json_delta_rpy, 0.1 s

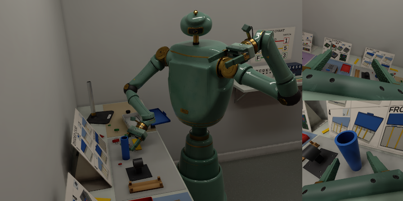R 494 -117 872, 87 7 -50, 9 -100 0, 75. L 394 388 1403, 88 -37 -29, -41 -91 -5, 110. Base. Camera 1278 972 1658, -62 -69 -36, -73 68 -5

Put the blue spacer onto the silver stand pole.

{"right": {"position": {"x": 4.7, "y": 0.1, "z": -2.9}}}
